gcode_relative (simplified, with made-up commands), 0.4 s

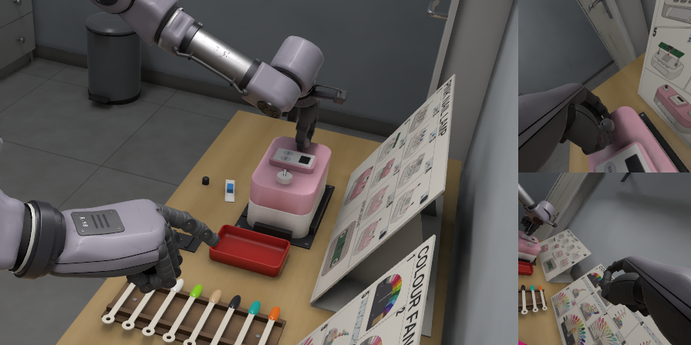R 329 -200 292, 35 33 -88, 64 60 48, 0, tips 32 78 95, 26 110 122, 5 41 64, -11 37 59, -27 36 54. L 330 457 115, 0 -1 -100, 5 -100 1, 18, tips 15 -31 123, 22 -65 125, 5 -64 124, -12 -43 56, -28 -40 51. Base. Camera 537 -690 759, -20 82 -53, 95 30 10

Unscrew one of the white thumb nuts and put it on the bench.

T2 G91 G1 X0.4 Y1.0 Z-0.2 A0.2 B-0.5 C44.9 S3.3
